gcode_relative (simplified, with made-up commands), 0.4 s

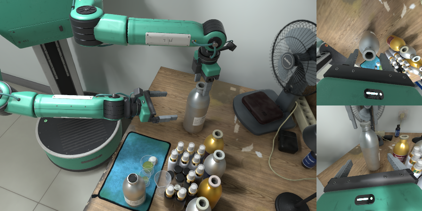R 622 348 172, 14 96 -25, 99 -15 -1, 110. L 644 467 249, 0 0 -100, 99 -16 0, 66. Camera 1126 50 851, -58 29 -76, 43 90 2

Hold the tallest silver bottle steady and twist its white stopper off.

T2 G91 G1 X-0.6 Y-0.6 Z-0.9 A0.3 B-0.2 C0.0 S26.0
